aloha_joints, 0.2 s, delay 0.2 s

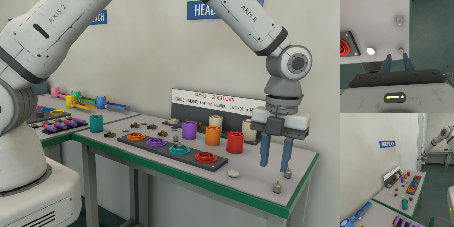R joints 47 37 94 0 49 -47, 448 -419 66, -1 1 -100, 0 -100 -1, 33. Torso joints 418. Camera -137 -569 315, 77 59 -24, 61 -79 2
[0.823, 0.643, 1.648, -0.001, 0.861, -0.826, 0.30, 0.418]

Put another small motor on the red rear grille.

[0.837, 0.673, 1.625, -0.006, 0.850, -0.836, 0.30, 0.418]
